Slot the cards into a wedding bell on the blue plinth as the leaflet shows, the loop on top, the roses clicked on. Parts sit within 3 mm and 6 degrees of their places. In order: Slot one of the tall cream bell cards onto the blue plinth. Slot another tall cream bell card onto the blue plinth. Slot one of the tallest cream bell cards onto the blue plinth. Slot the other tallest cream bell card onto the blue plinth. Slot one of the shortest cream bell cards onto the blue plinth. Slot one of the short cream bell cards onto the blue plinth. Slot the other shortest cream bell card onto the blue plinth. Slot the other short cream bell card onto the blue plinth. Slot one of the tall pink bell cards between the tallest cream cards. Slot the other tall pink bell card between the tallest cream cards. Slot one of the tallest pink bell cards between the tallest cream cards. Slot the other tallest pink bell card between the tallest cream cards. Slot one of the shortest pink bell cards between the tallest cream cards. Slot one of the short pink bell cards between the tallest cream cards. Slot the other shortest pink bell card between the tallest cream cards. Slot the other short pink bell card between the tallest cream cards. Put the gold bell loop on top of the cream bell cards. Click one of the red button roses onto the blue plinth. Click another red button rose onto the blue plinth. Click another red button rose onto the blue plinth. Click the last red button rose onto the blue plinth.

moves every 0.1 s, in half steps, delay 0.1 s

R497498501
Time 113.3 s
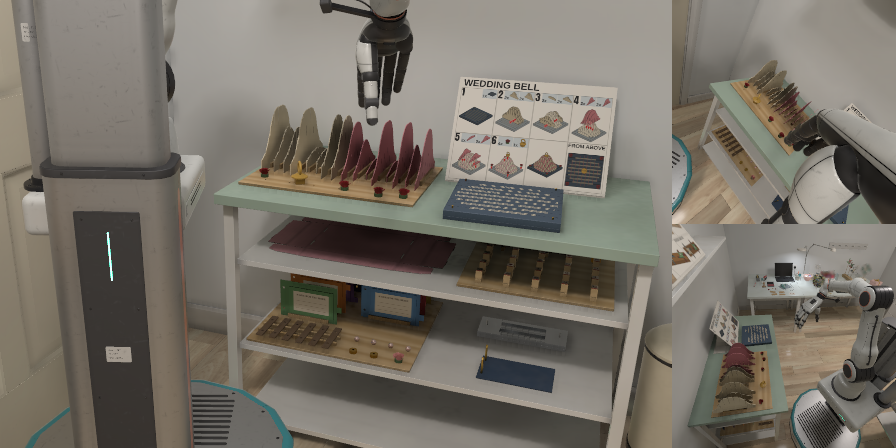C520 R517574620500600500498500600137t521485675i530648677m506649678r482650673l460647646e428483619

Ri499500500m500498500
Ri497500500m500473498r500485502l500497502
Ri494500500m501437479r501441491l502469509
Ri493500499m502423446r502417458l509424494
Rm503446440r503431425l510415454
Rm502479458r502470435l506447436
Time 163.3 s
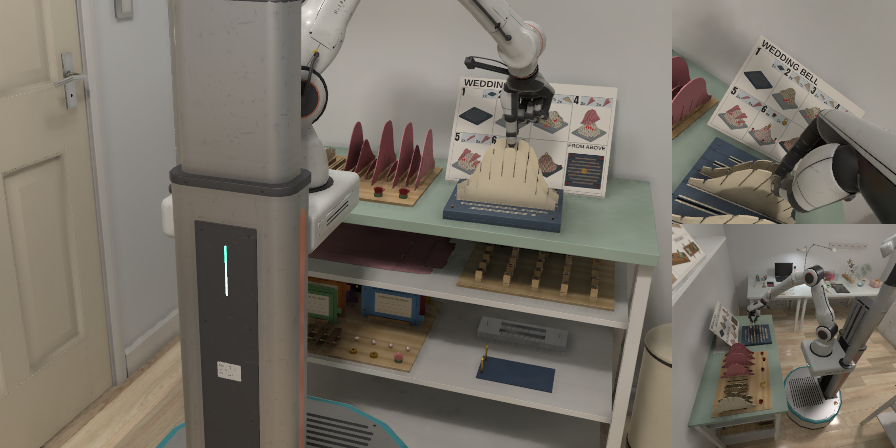C520 R608607698502599511540489591000t522557676i524575678m509564589r486561580l469559572e518490628

R498500499
hold
Rt502508497i501492497
Rt500503499i500497499
Rt500499500i500501500
Rt500499500i500501500
Rt500498500i500502500
Rt500498500i500502500
Rt501497500i500503500
Rm500500501r500500501l500500501
R498494499t500498500i499503500m500501505r500500504l500499502
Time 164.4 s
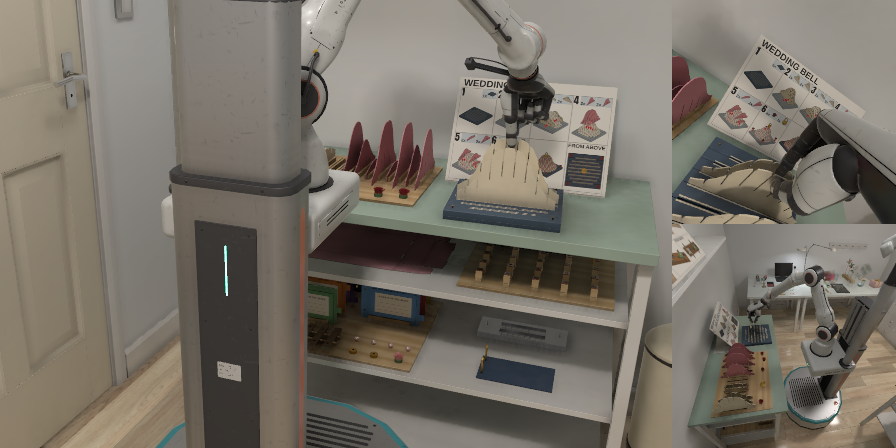C520 R608608698502599511540489591000t522554676i524578678m509564589r486561580l469559572e519490628

R498480499m500498509r500497508l501497507
R495464502500498500500t499498500i499503500m500499506r500498505l501498504
R476458512500492500500m499498508r500497508l501498507
R451464526500486500500t500498500m499499507r500498507l501499506
R428476541498478499500m500498505r500498505
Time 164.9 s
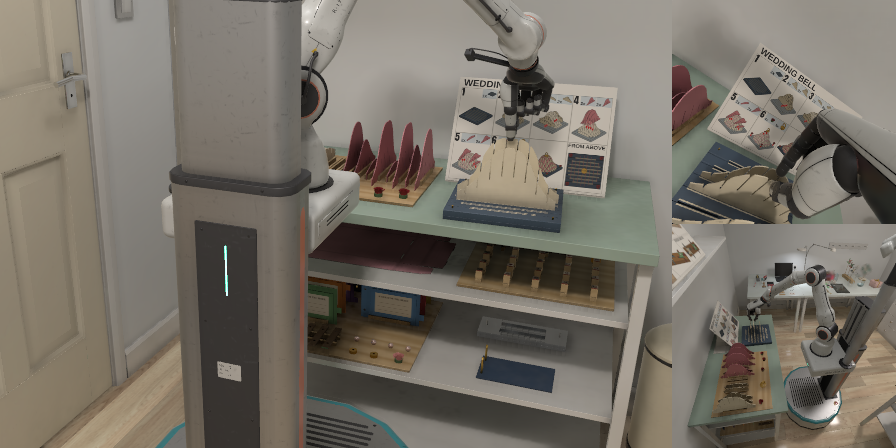C520 R605601700502599511537489592000t521551676i522583678m509562600r486558590l469556580e513487627

R414488550498472499500m500500503r500500502
R403494555499470502500r500500501l500500501
R398496557501468503500
R398496559501466503500
R395496560502466501500m500500501
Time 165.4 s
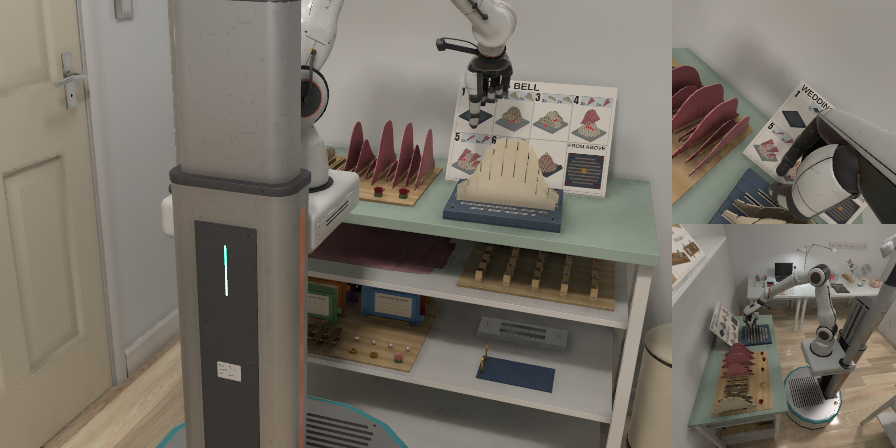C520 R583598712500599510514490598001t521550676i522583678m509561605r486557594l470556584e507485628

R398498559501468503500
R396496558501468503500
R398496557501468503500
R398496559501468503500
R397496561501468503500
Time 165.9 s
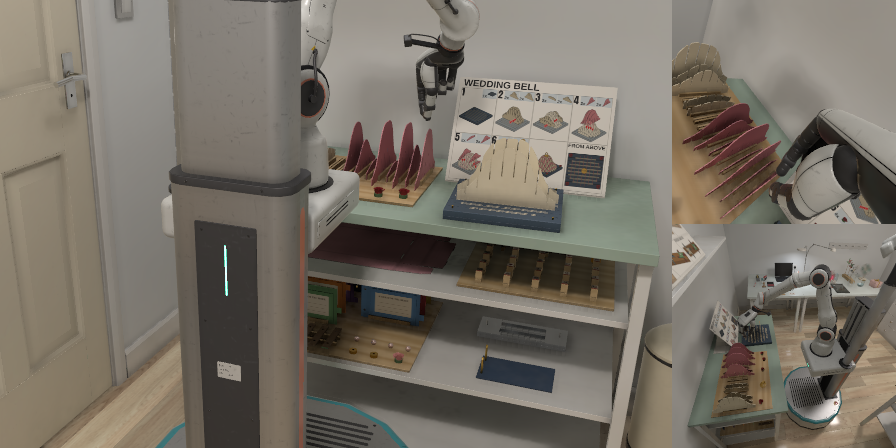C520 R552598730497600509480490598001t522550676i522583678m509561606r486557594l469555584e500484633

R398496559501468503500
R398496559502468501500
R397496561501468503500
R398496559501470503500
R398498559503470503500
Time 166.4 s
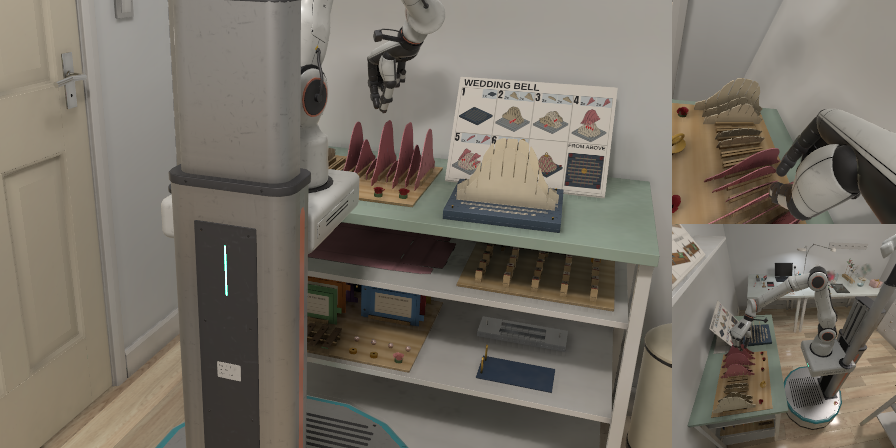C520 R526597745495600508455491589001t521550676i522583678m509561606r486557594l469555584e498485640

R396496558503470503500
R398496559502470501500
R397496561502472501500
R398496559503472503500
R398496559503472503500
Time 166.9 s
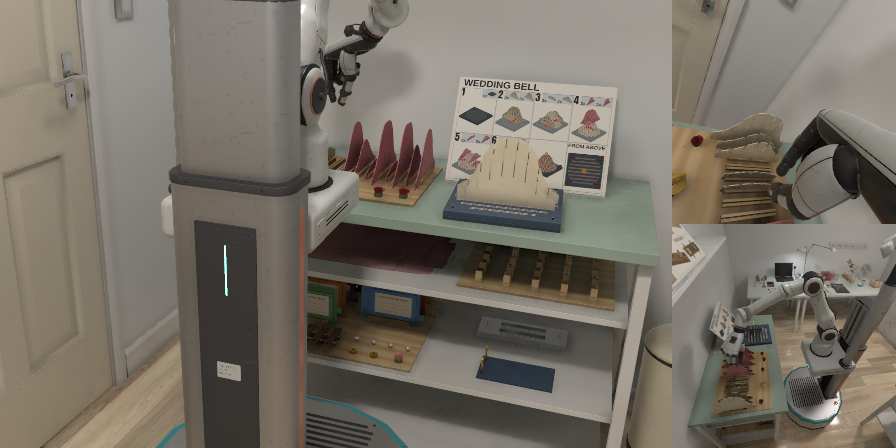C520 R495596762493600505430491571001t521550676i522583678m509561606r486557594l469556584e493490654

R400496558501472503500
R406496553501474503500
R415498548503476503500
R430500541504480501500
R441502535504484501500
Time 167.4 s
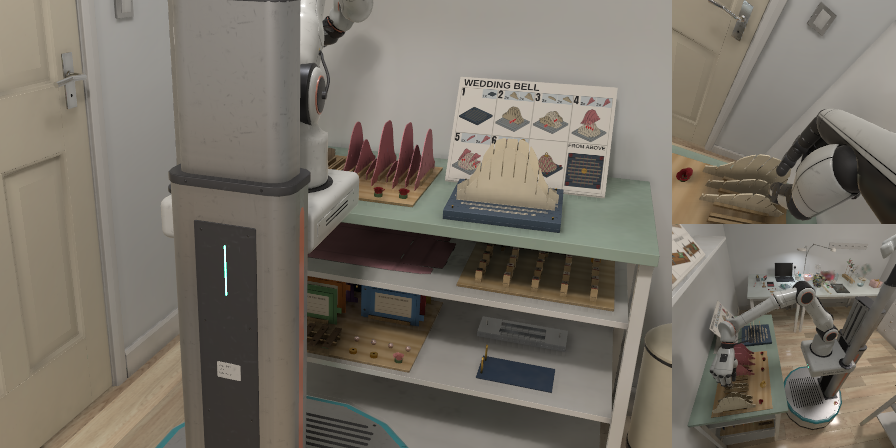C520 R470596777491600503415491551001t521550676i522583678m509561606r486557594l469556584e488499668

R453508527501488503500
R464514520501490503500
R481510510
hold
R503496497
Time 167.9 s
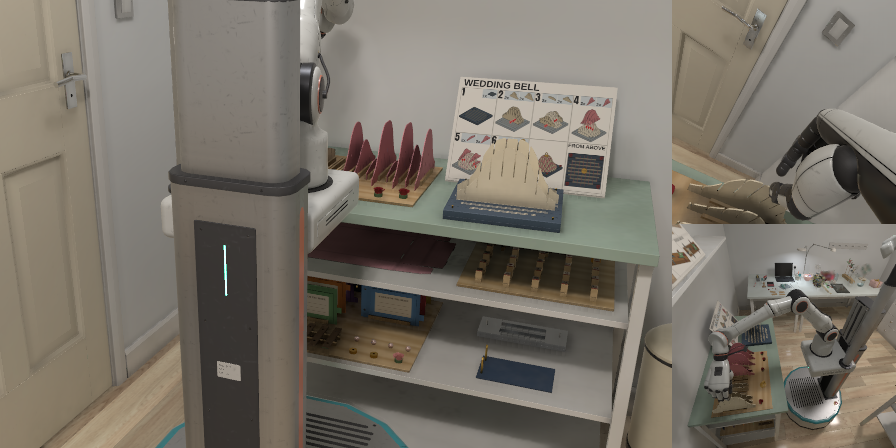C520 R460598782491600503410491543001t521550676i522583678m509561606r486557594l469556584e486504674

hold
hold
hold
R503498499
R505498498
hold
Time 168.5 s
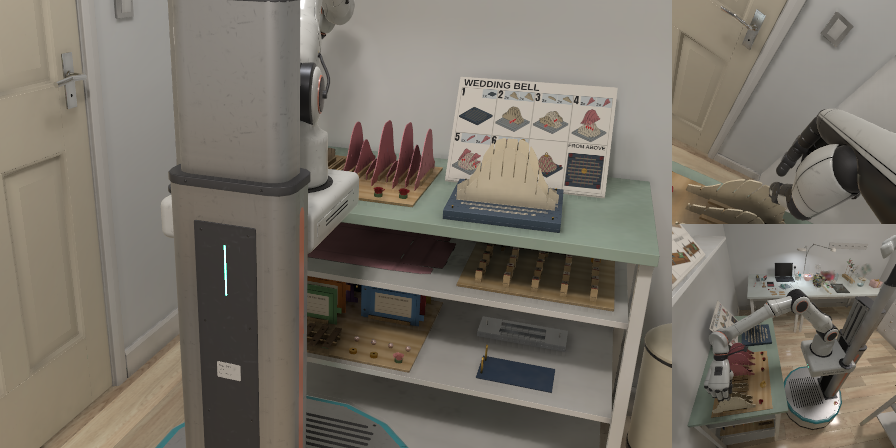C520 R460598783490599503410490543001t521550676i522583678m509561606r486557594l469556584e486504674

hold
hold
R498512499
R497528501499500497500
R497532501
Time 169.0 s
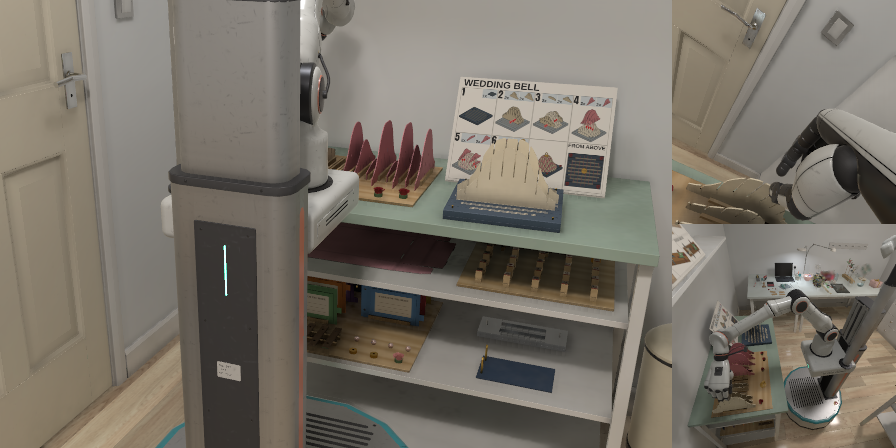C520 R460602783491600503410491543001t521550676i522583678m509561606r486557594l469556584e486505675

R498524499
R501518498500500500500
R501518496
hold
hold
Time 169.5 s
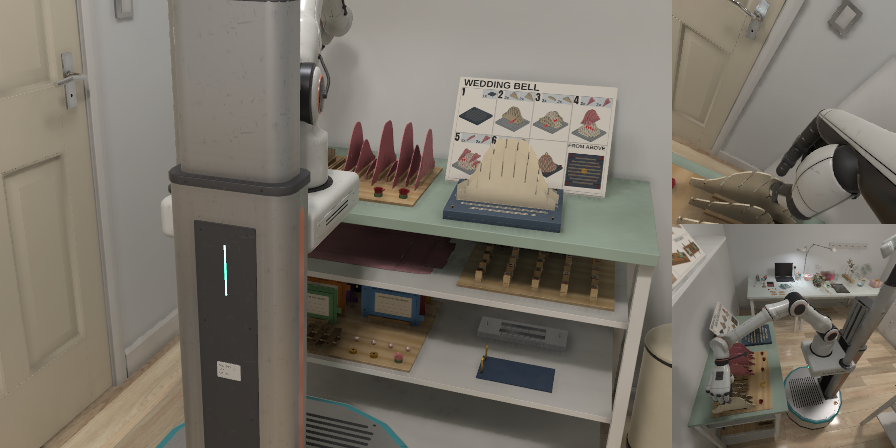C520 R460607783491600502410492543001t521550676i522583678m509561606r486557594l469556584e486507677

R501496498
Rt500501500i500498500
Rt500503500i501496500
hold
Rt500503500i501496500
Rt500503500i500496500
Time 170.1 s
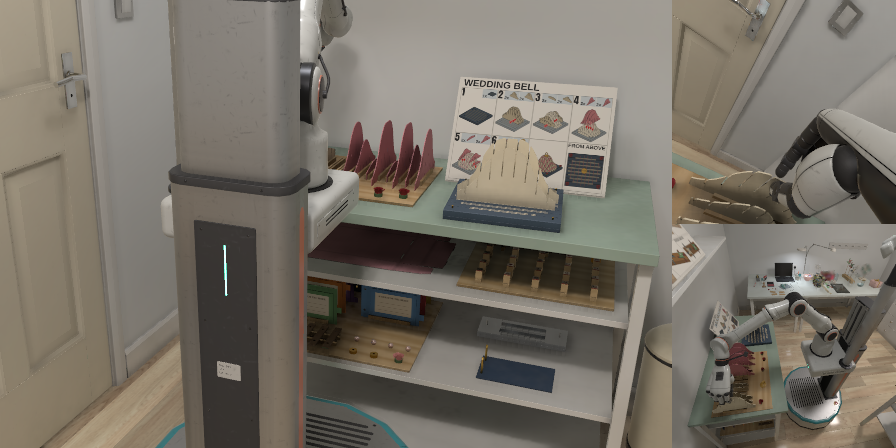C520 R460607783492600502410491543000t522552676i523579678m509561606r486557594l469556584e486507677

Ri500496500
Rt500503500i500496500
Rt499503500
Rt500501500i500498499m500500499
Rt500506498i501493497m500500497r500501497l501500498
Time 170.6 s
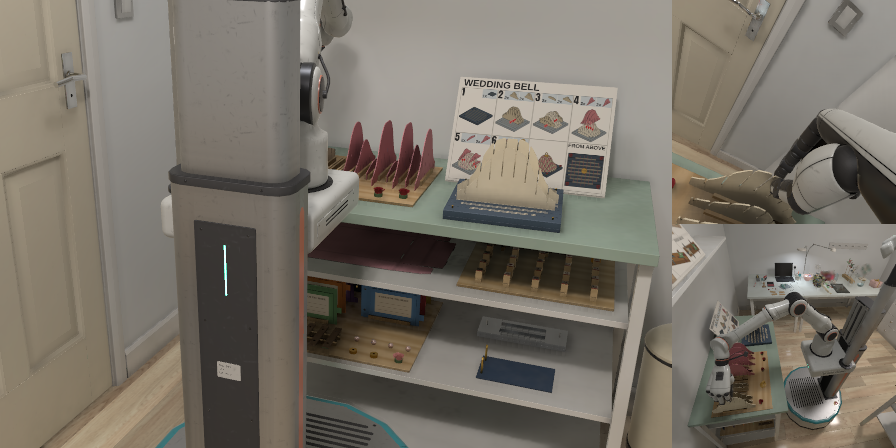C520 R460607783491600502410491543000t521555677i523576679m509561606r486557594l469556584e486507677

Rt501510496i502489495m500499495r500500496l501501496
Rt501511496i502489496m500500495r500500496
R501494498m500500495r500500496l501501496
R501480498m500500495r500500496l501501497
R501464496m500500496r500501496l501501497
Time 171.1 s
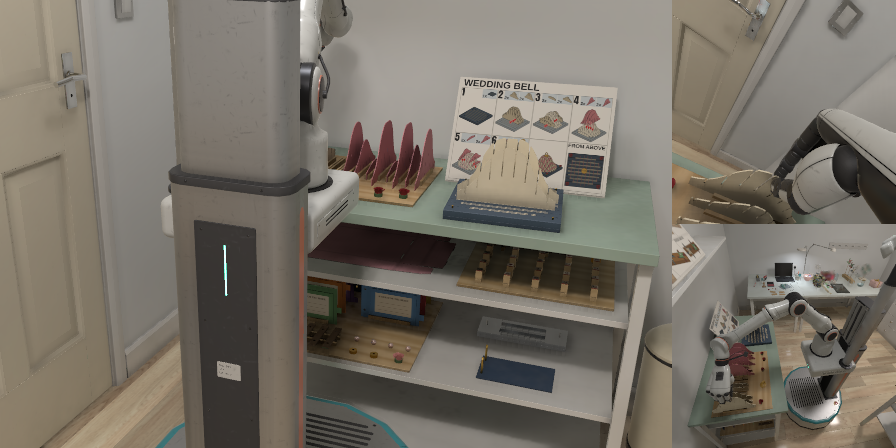C520 R460607783491600502410491543000t522556676i524574678m509561599r486557588l470557579e486507677

R503458497m500500496r500501496l500501497
R503464499m500500496r500501496l500501497
R501478498m500500496r499501496l500501497
Rm500501496r499501497l500501497
hold
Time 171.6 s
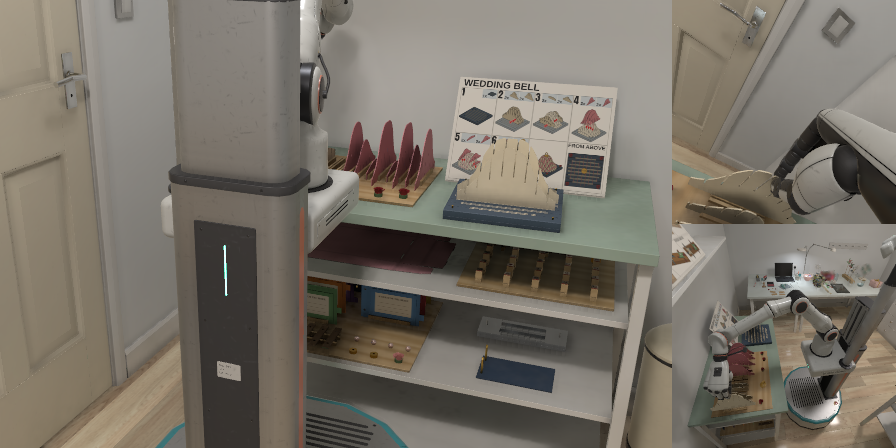C520 R460599783492600502410491543000t522556676i524574678m509562593r486558583l470558575e486505675

Rm500502498r500502498
R501492498
R503466499
R503434499
R509408495500502500500
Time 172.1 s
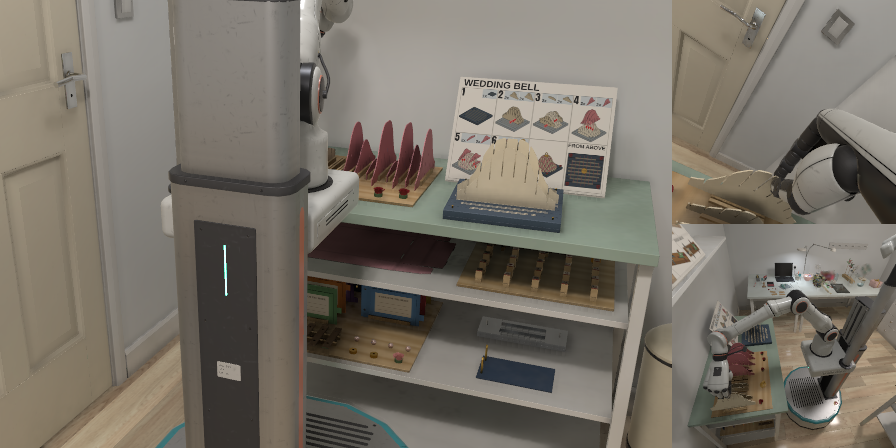C520 R460595783491600502410491543000t522556676i524574678m509564589r486560580l469559573e486503673

R517396489500504500500
R540400475500512500500
R564416456500520500500
R587446444500526500500
R596472437498530499500
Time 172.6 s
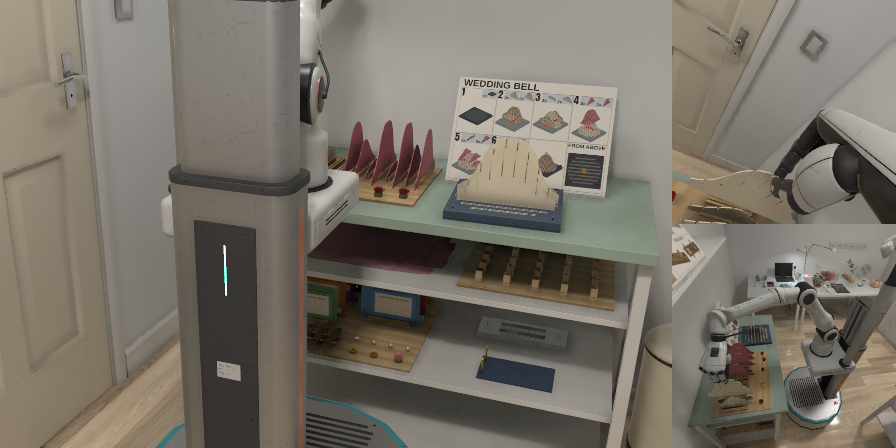C520 R470570777492600505416491553000t522556676i524574678m509564589r486560580l469559573e488492658

R602488432498532499500
R602490431500532500500
R604492431498532499500
R602492432498532499500
R602494432499532497500
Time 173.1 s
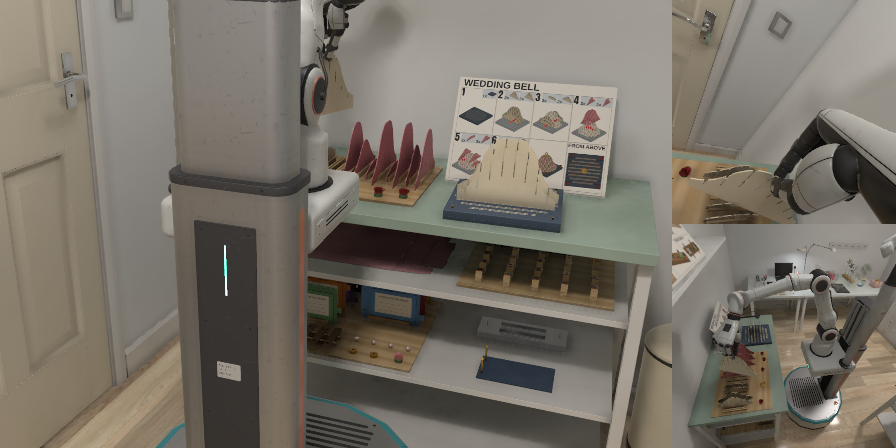C520 R495567761492599507434490574000t522556676i524574678m509564589r486560580l469559573e490484642

R599492434499532497500
R601492434497530497500
R602492432497530497500
R602494432497530497500
R602494432499530497500
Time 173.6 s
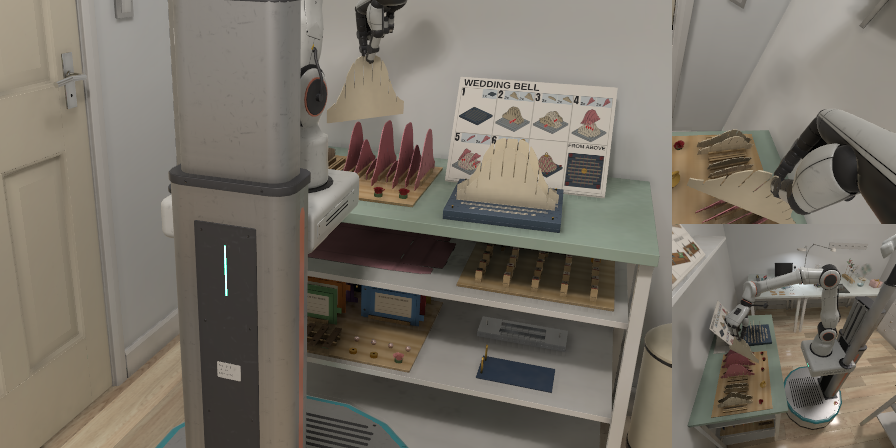C520 R526566742495599509461490592000t522556676i524574678m509564589r486560580l469559573e488480626

R601492434499530497500
R601492434497532497500t502511497r499501499
R601492434497530497500
R601494434497530497500
R601494434499530497500
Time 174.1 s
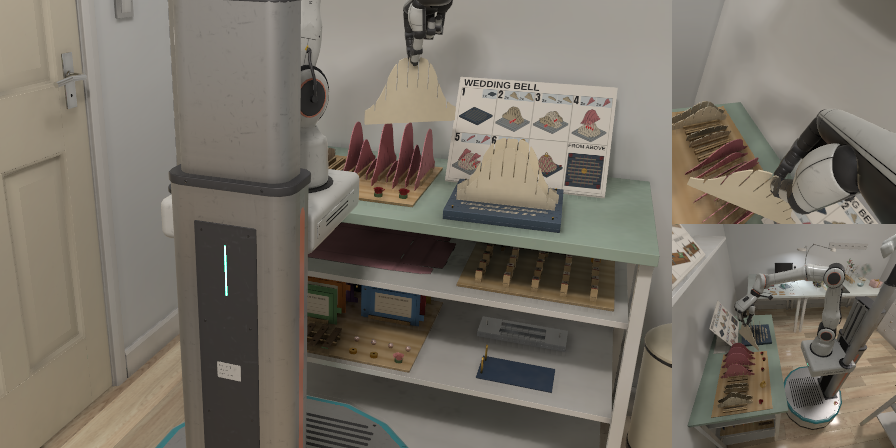C520 R551564726498599510486490599000t522556676i524574678m509564589r486561580l469559573e488479621

R601492434499528497500
R603492435497528497500
R603494435497530497500
R600494436499530497500
R601496434499528497500
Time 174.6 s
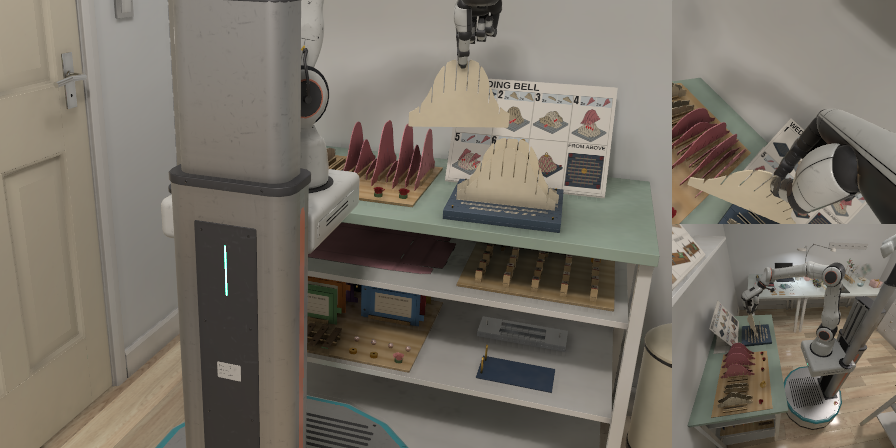C520 R581562707501600510517490598000t522556676i524574678m509564589r485561580l469559573e492480619

R598510437497528497500
R591530443497526497500
R568560458499520497500
R543584472499514497500
R518588488
